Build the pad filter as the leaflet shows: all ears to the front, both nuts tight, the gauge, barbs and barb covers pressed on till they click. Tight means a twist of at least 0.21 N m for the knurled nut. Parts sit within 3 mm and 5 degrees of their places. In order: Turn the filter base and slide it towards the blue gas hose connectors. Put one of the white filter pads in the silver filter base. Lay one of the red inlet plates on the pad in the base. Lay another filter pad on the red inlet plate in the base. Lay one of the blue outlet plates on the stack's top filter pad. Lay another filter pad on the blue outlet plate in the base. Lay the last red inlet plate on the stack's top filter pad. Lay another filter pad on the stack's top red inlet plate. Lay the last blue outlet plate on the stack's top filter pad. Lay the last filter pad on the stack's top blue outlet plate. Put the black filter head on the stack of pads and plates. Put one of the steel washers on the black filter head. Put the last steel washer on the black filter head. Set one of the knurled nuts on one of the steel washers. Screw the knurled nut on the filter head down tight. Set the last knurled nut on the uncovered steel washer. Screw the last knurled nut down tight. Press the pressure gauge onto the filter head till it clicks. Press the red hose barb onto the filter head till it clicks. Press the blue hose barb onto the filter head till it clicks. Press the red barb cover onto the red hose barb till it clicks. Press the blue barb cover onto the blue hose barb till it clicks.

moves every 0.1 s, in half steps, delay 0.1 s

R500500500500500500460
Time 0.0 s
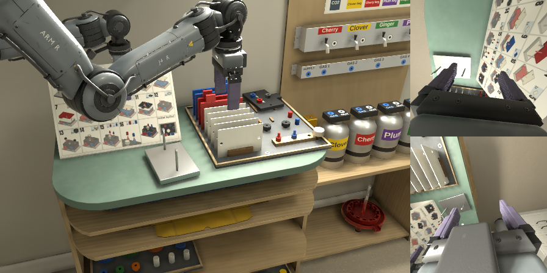C531 R514608475500600500528500404094e450574416 L436628533500600500472500596094e353579496

R493506497500496500460 L496500493
R483514492500490500460 L492500484498500501500
R465530482503482501500 L487500475497498499500
R449546476504472502460e435528480 L485500469497498499500
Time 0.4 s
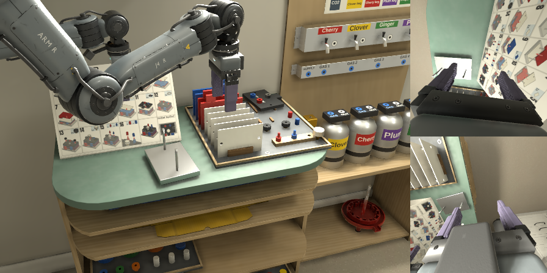C531 R512610474500600500533500406077e448575415 L435628531500600499472501596094e352578496

R435552468504466502460e419530481 L482502464496498500500
R428550465504462502500e412526478 L483502466496498500500
R425548460503462501500e412520478 L483500466496498500500
R424544459503464501500e413514475 L483500466496498500500
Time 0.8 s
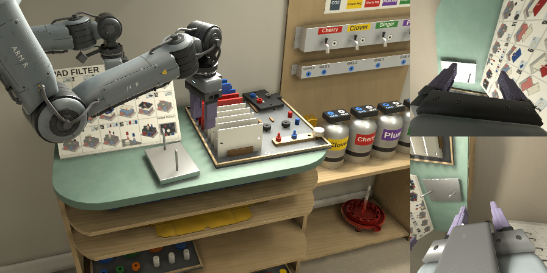C531 R497621467498600503557503418047e432581410 L431628523500600496470503595094e347576493

R421540458503462501500e415510474 L483500466496498500500
R419536455503462501500e417506463 L485500465496498500500
R418530453503462501500 L484500468496498500500
R417526451502462499500 L483502466
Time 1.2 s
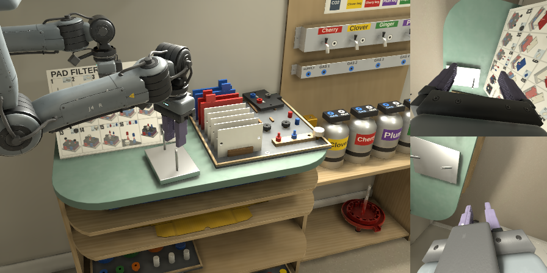C531 R479629458497600505578505438030e413584403 L427628516499600493469506595094e342573491

R414520451502462499500 L483502466497498499500
R413514449502462499500 L483500466494498499500
R416506450502462499500 L483500466
R414502448500462500500 L485500465496498500500
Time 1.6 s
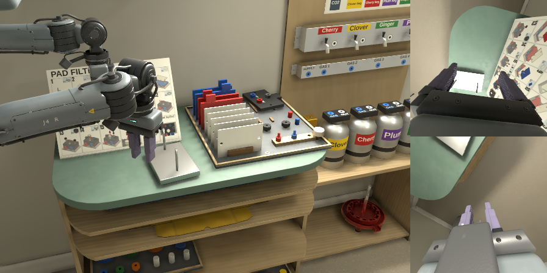C531 R460633447497600505593505463030e395582391 L424628508500600490468509594094e337569489

R412498452500464500500 L482500469496498500500
R414492451499464498500 L483500466496498500500
R412488452499462498500 L484502468
R412488454499462498500e474464407 L487500473497500499500
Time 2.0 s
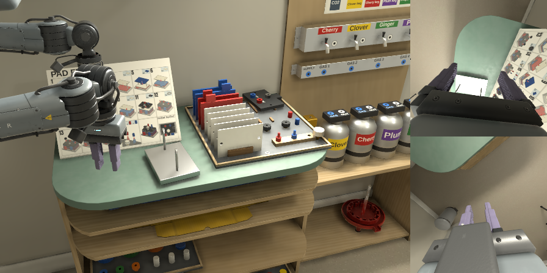C531 R441632436497600504600503491030e381576376 L420628501499599487466512593094e332566489

R418496465500466496500e526474388 L491500482
R425510472497470492500e599488377
R431522478496470493500e648498394
R428534480496470498500e651502439
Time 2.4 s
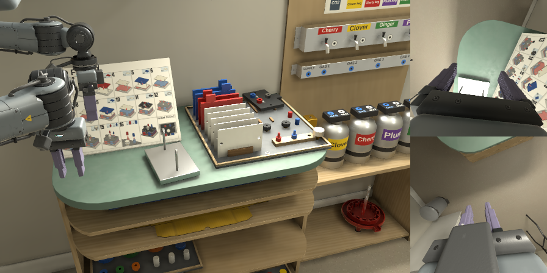C531 R423632428501600502599498517030e389570351 L418628498500599486466513593094e329564491

R427538482497470502500e634506479
R446530487497476502500
R466518488498484504500
R482508495
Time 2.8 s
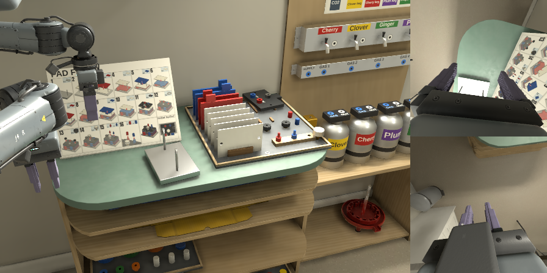C531 R410638425501600500593499536030e419571343 L418628498500599486466513593094e330564491

R494502499501498502500 L499500498
R501502502
hold
hold
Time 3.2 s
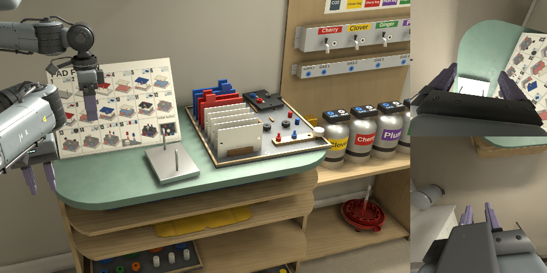C531 R408639424500600500592500538030e422571343 L418628498500599486466513593094e329564491

hold
B501499504
B504498510
B507497518
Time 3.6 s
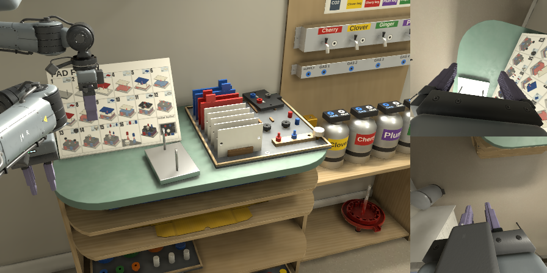C531 R409639424500600500592500539030e423571343 L418628498500599486466513593094e329564490

B509496525
B511495532
B514493539
B517492546
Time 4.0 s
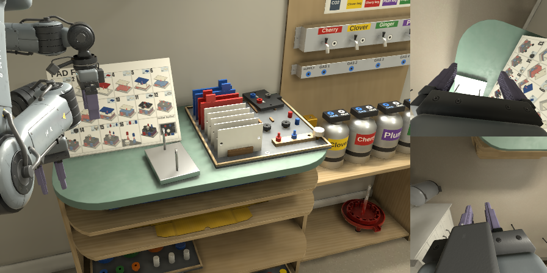C531 R415639425500600500589500547030e434571345 L418628499501599486458513590094e330564485

B519491552
B520491557
B522490562
B524489567
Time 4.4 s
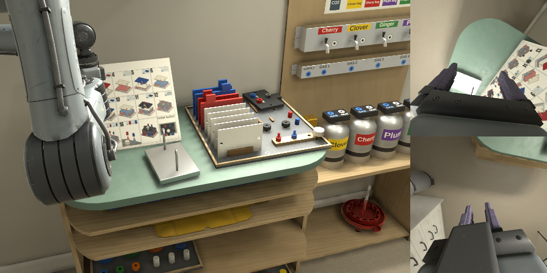C531 R428639429500600500580500561030e458571352 L419628502503599487444513582094e334564474

B526489571
B527489574
B528488577
B529487580
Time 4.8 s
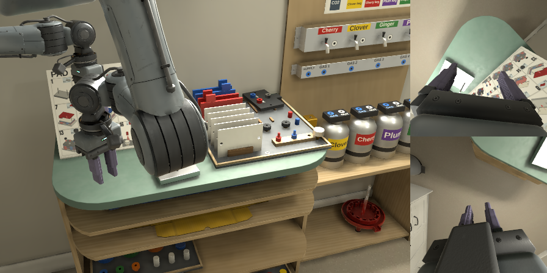C531 R443639436500600500564500577030e489571368 L418628506506599488427513567094e342564460

B530487581
B530487582
B530487583
B530488582
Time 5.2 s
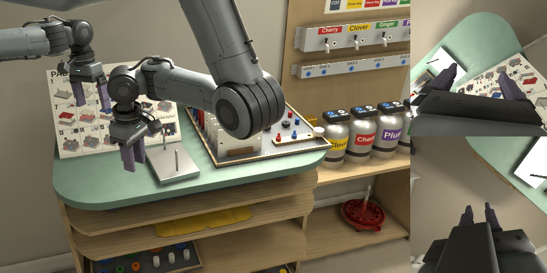C531 R459639449500600500543500590030e520571394 L417628510509599490413513547094e354564447

B530488581
B529488579
B528488577
B527488574
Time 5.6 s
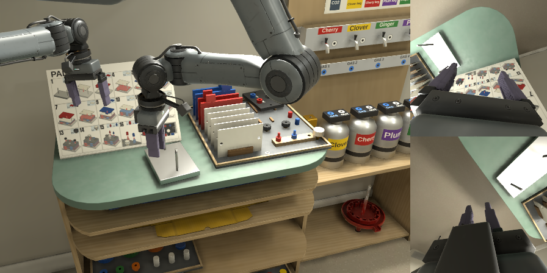C531 R470639465500600500520500598030e543571427 L415628514511599492404513524094e369564437

B525489571
B524489566
B522490561
B520491556
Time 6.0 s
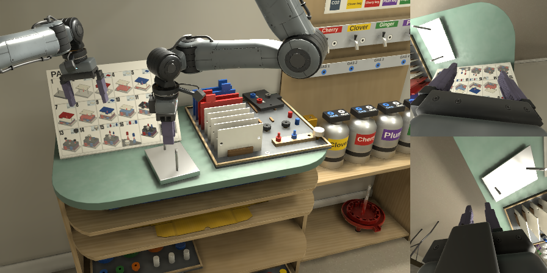C531 R476639480500600500498500600030e556571459 L412628516513599495401513503094e384564431

B518492551
R499500498 B516492545
B514493538
B511495531
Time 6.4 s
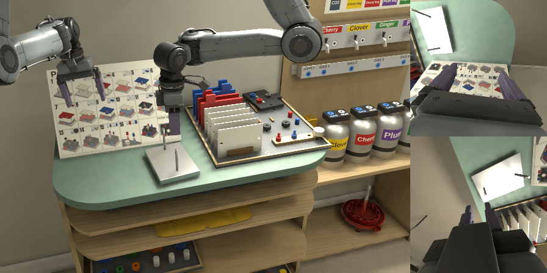C531 R479639492500600500483500599030e561571484 L410628518513599497402513488094e396564429

B509496524
B506497517
L500500500 B503498509
hold
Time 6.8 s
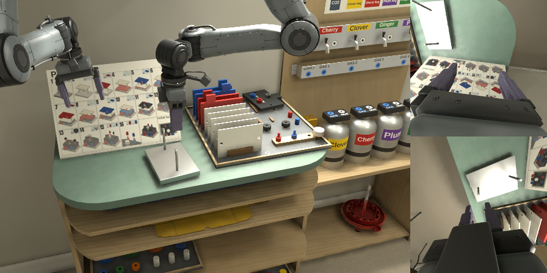C531 R479639497500600500477500597030e561571497 L409628518513599498403513482094e401564429

hold
hold
hold
R500504500e500504500 L500504500
R500514500e500514500 L500514500e500514500
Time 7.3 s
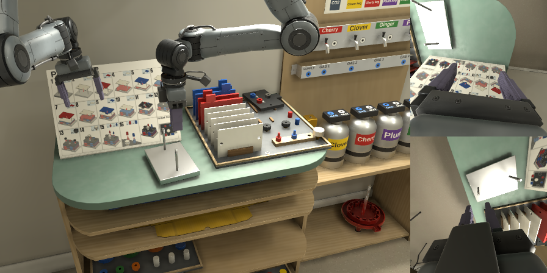C531 R479639497500600500477500597030e562571498 L408628518513599498403513481094e401564429

R500528500e500528500 L500528500e500530500
R500536500e501538497 L500536500e500538500
R502534499e500534496 L500532500e500536500
R501520497e501520497 L500518500e500520500
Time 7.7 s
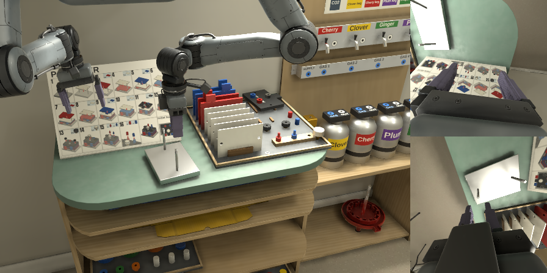C531 R479645497500600500477500597030e561576498 L408635518513599498403513481094e402569429

L500506500
hold
R499500503
hold
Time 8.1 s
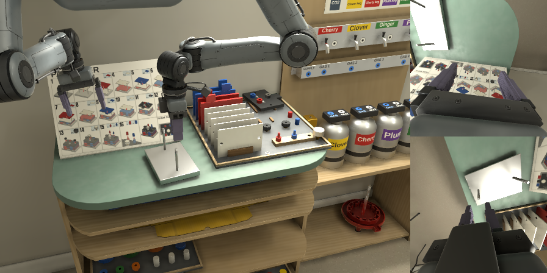C531 R479647497500600500477500597030e562579498 L408636518513599498403513481094e402572429

hold
R497510499 L502506492501502502500
R494524499 L506514480505504504500
R493532500 L509514470509504506500
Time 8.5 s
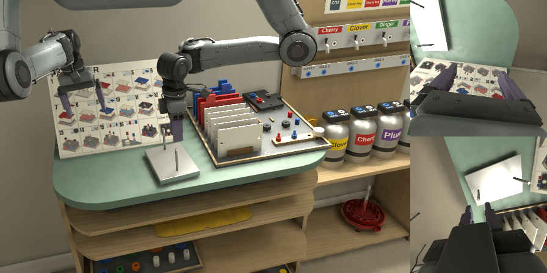C531 R479648497500600500477500597030e561579500 L409637517512599498402512482094e400571429

R496532500 L512512466510506505500
R496532500 L511510465509508504500
R498532501 L515508464509508504500
R500530500 L514502463511508502500e326478559
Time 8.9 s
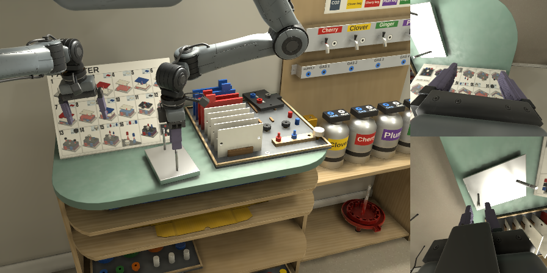C531 R478655497500600501477499597030e558579516 L412640509509600505401509488094e377566424

R498526501 L508500464510510501500e356482580
R504526500 L514498458510508501500e394494587
R502528499 L505496449513510501500e427494568
R501528502500500500470 L505492437516512499500e462480519
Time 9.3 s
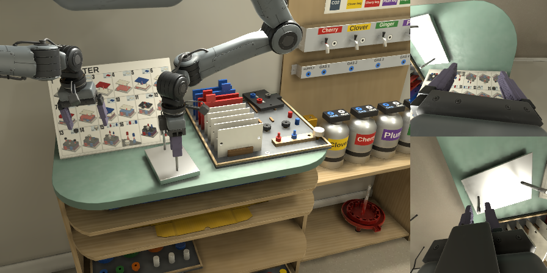C531 R478662497500600501477499597030e555579525 L413640501508599513400508495094e343563442

R502520499 L505488430517512496500e471464488
R499508498 L508484431518512491500e468448480
L510482434517510486500e464444485
L512482433516508485500e465448494
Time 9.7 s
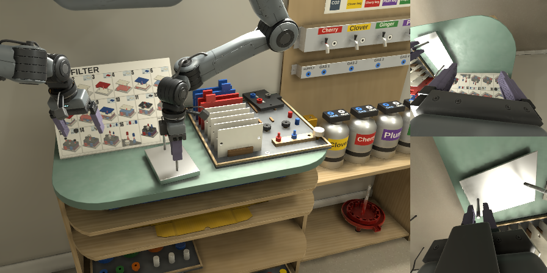C531 R478665497500600500477500597014e553578529 L415637486514596525401513506094e335555443

L515482434517506482500
R501500502500500500500 L515482434515504479500
L511484431513504480500
L509482432513502480500
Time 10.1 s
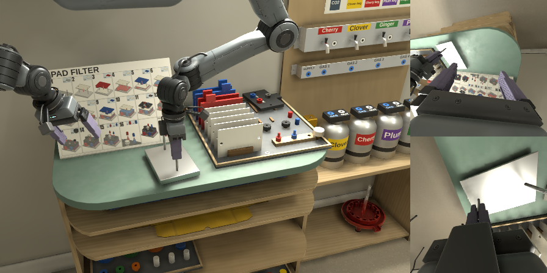C531 R478665497500600500477500597008e553578529 L417633471529589535404526512094e329544442

L506482432513502482500
L503482434514504484500
L500482433514504484500
L497480433512506485500e495494503
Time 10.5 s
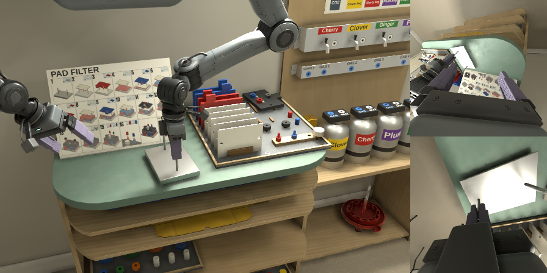C531 R478665497500600500477500597008e553578529 L418629456541581543409537517094e326538441

L498480444511506488500e496500505
L496484460509504492500e502500499
L498490475507502496500
hold
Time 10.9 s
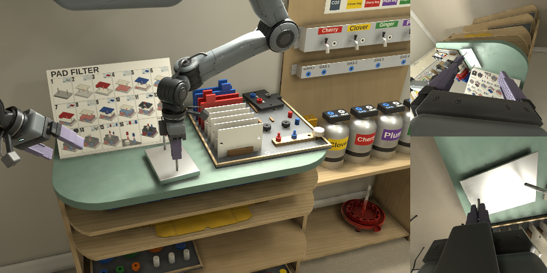C531 R478665497500600500477500597008e553578529 L417625444549574547413543523094e325537441

L502500499
hold
hold
R498498501500502500500
R496496500500504500500
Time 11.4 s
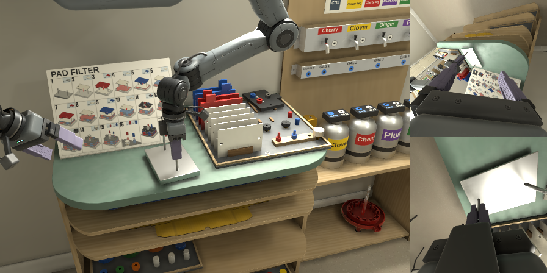C531 R478665497500600500477500597008e553578529 L417624444549573547413543524094e326537441

R489494498500508500500
R480494491500514500500
R464494485498522501500
R448494478498526504500
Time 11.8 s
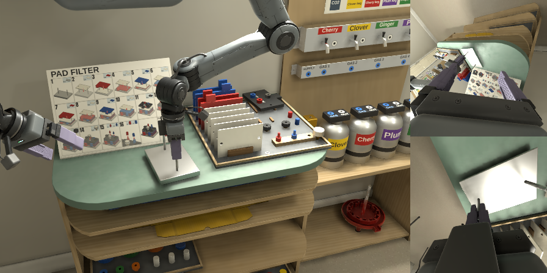C531 R478665496502600500483500598008e553580525 L418625444549573547413543524094e326537441

R437494476499532506500
R430494476499536506500
R424494477499540506500
R424494482500540504500
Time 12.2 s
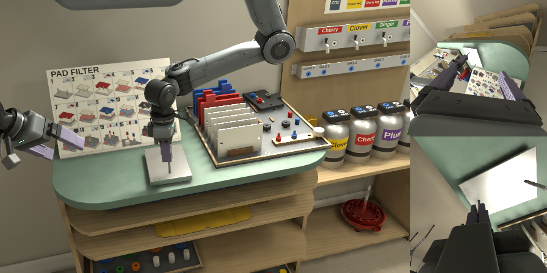C531 R470665492502600500505500600007e548584517 L418625444549573547413543524094e326537441

R427492490500540504500
R429492496499540503500
R429492500501538502500
R431492504501538502500
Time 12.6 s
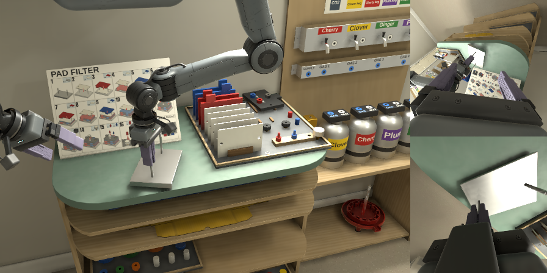C531 R456665489501600500535500594008e539589510 L417624444549573547413543524094e326537441

R432492508500540500500
R433492510500540500500
R433492514501538502500
R435492518500538500500
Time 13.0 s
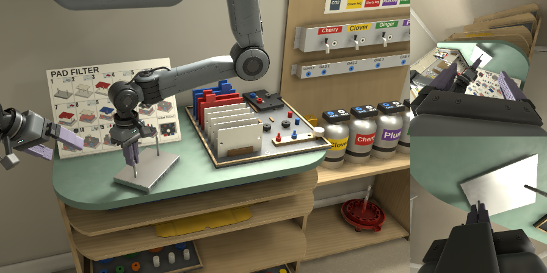C531 R444665489501600500560500580008e529591506 L418624444549573547413543524094e326537441

R438492518500536500500
R441492519500532500500
R453492516500526500500
R458492512498520501500
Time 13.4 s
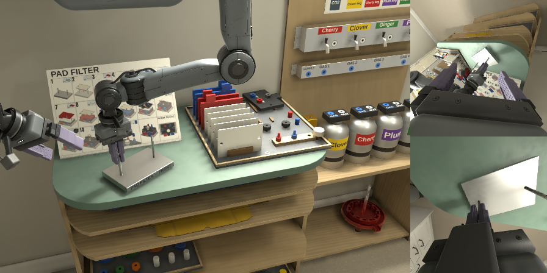C531 R433666492500600500579500561008e520593503 L418625444549573547413543524094e326537441

R468492509498512501500
R476494503500506500500
R482496502
hold
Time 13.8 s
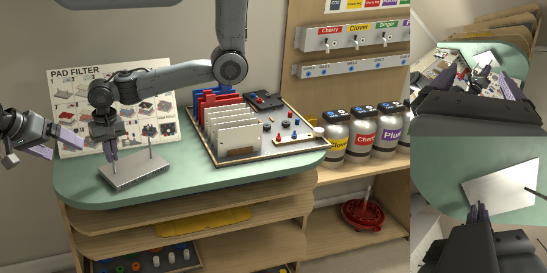C531 R429666494501600500585499553008e516593502 L418625444549573547413543524094e326537441

hold
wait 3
R493498500
R497500499499502503518
R499500498
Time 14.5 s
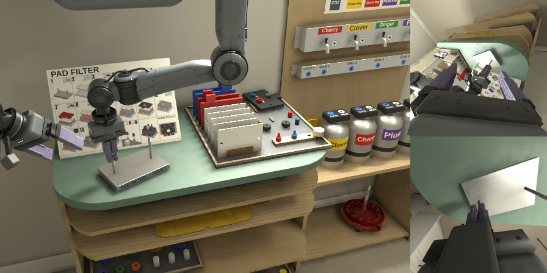C531 R429666494500600500585500553008e516593502 L417625444549573547413543524094e326537441

R499500498500500500500
hold
hold
hold
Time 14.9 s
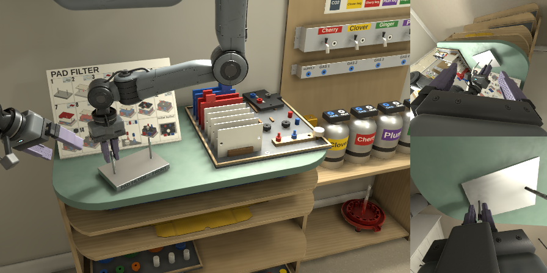C531 R429666494500600500585500552025e517593502 L417624444549573547413543524094e326537441

R502498499
R500484500
R501468502
R506444510501494502500
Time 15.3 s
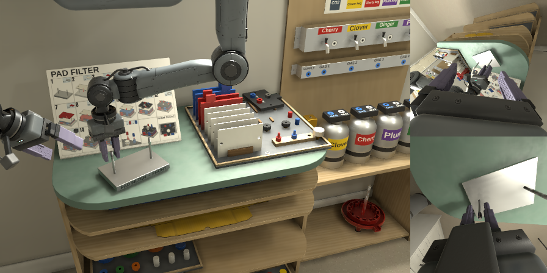C531 R429663494500600500585500553026e517593502 L417624444549573547413543524094e326537441

R516424521502486503500
R526422538505478504500
R534426549506470506500
R547436555507466507500e556492481
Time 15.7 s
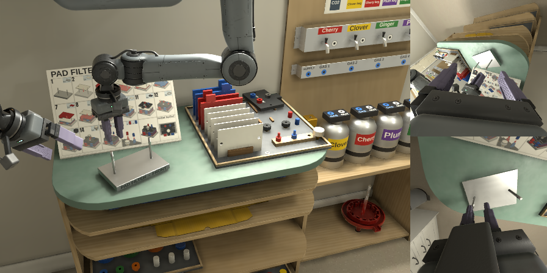C531 R433647500497600502578501563026e523592500 L417624444549573547413543524094e326537441

R562446553508466509500
R575458547510466508500
R584470542510466508500
R589486531508466512500
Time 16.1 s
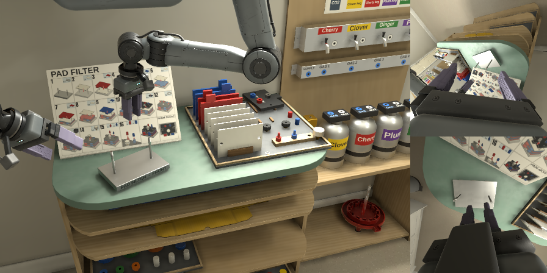C531 R447636511489599506559502581026e539589496 L417624444549573547413543524094e326537441

R593502519506468513500
R592516510507470515500
R586524504508470516500
R590530504506470517500
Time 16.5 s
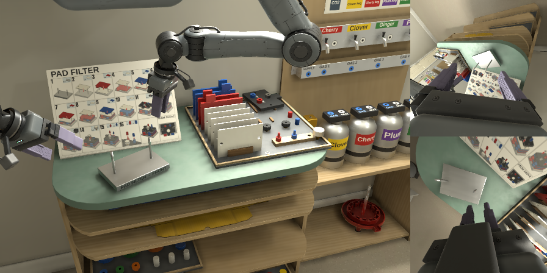C531 R467637514477597507537502593026e564577495 L417624444549573547413543524094e326537441

R594538499503472519500
R592536496504472521500
R592532503507472522500
R594526506504472521500
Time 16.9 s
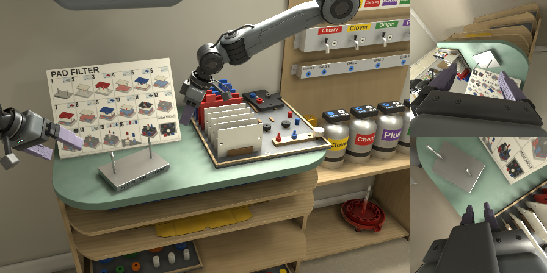C531 R487644514462592504516502599026e586554509 L417624444549573547413543524094e326537441

R596520510503472519500
R596512517503472519500
R597504521501470516500
R589498528500468512500
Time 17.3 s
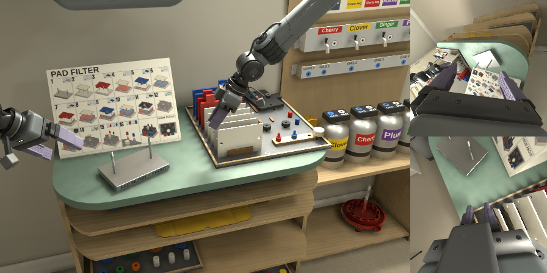C531 R508648517448586497494500600026e595535511 L417624444549573547413543524094e326537441

R577498531498470508500
R554508525498476504500
R530520517498486501500
R509518506498494501500
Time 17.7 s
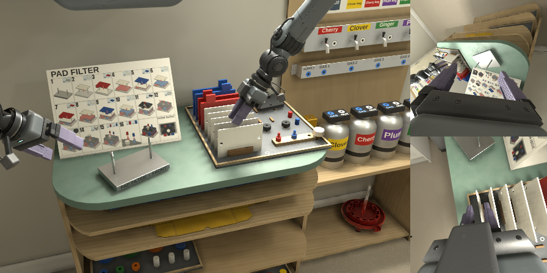C531 R523649523446583486474500596026e596527514 L417625444549573547413543524094e326537441

hold
hold
R500500500
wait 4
R500514500
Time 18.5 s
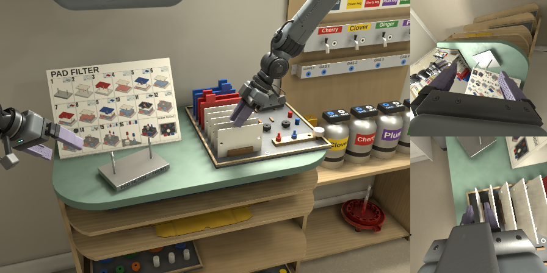C531 R524651523446583484472500596026e596529514 L417624444549573547413543524094e326537441

R500530500
R498536497
R501532497
R502518499
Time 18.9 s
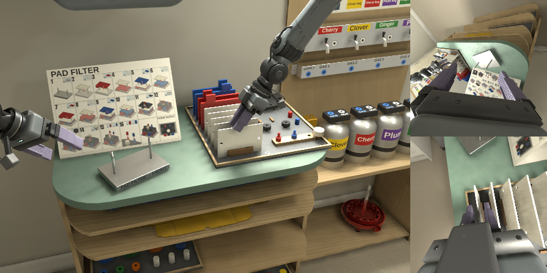C531 R523656523446583484472500596026e595533514 L417624444549573547413543524094e326537441

R500506500502500499500
hold
R500500500500500500474
hold
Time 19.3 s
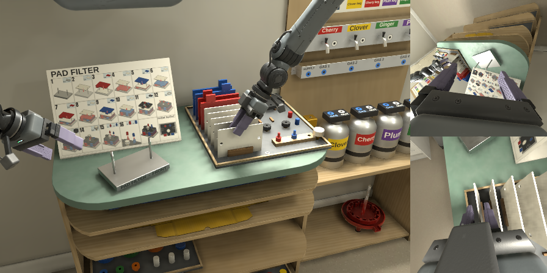C531 R523658523446583485472500596026e594535514 L417624444549573547413543524094e326537441

hold
hold
hold
hold
hold
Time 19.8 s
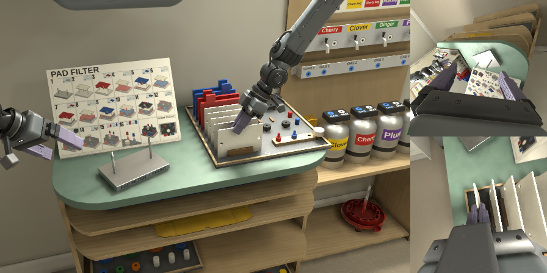C531 R523658523446583485472500596005e594535514 L417624444549573547413543524094e326537441

hold
hold
hold
R497486499
